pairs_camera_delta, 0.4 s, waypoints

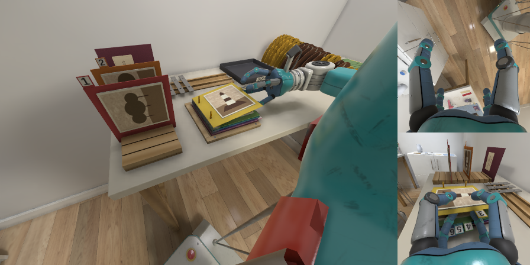R 142 -127 398, -98 20 -2, -4 -9 99, 41, tips 0 -27 123, 27 0 123, 0 27 123, -27 0 123. L -519 91 -226, 0 70 71, 71 -50 50, 126, tips 0 73 123, 73 0 123, 0 -73 123, -73 0 123. Base. Head -45 46. Camera 248, 0 -70 -72

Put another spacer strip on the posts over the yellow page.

R: position x=+36 y=-28 z=+7 rotation rx=+7.6 ry=+7.4 rz=-11.1 grip=-1 thumb thumb_x=+0 thumb_y=+0 thumb_z=+0 index index_x=+0 index_y=+0 index_z=+0 middle middle_x=+0 middle_y=+0 middle_z=+0 ring ring_x=+0 ring_y=+0 ring_z=+0 | L: position x=+0 y=+0 z=+0 | base forward=+0 left=+0 turn_left=+0.0 | head pan=+0.1 tilt=+0.0
